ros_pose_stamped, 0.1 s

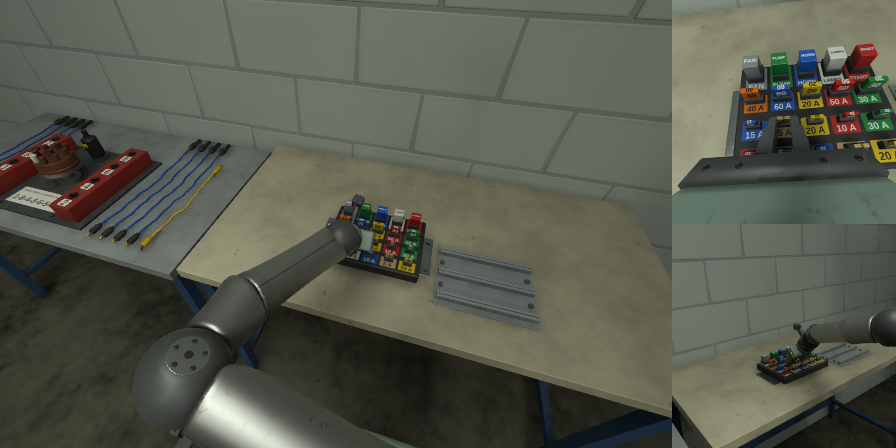R 571 280 66, 71 -1 -70, -1 -100 0, 18. Base. Camera 10 173 689, 67 20 -71, 28 -96 0
pose: {position: {x: 0.5710, y: 0.2803, z: 0.0660}, orientation: {x: 0.922, y: -0.006, z: 0.387, w: 0.003}}
gripper: {position: 0.0177}
base: {forward: 0.0000, left: 0.0000, turn_left: 0.000}

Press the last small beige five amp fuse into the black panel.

pose: {position: {x: 0.5717, y: 0.2816, z: 0.0640}, orientation: {x: 0.922, y: -0.006, z: 0.386, w: 0.003}}
gripper: {position: 0.0000}
base: {forward: 0.0000, left: -0.0001, turn_left: 0.000}
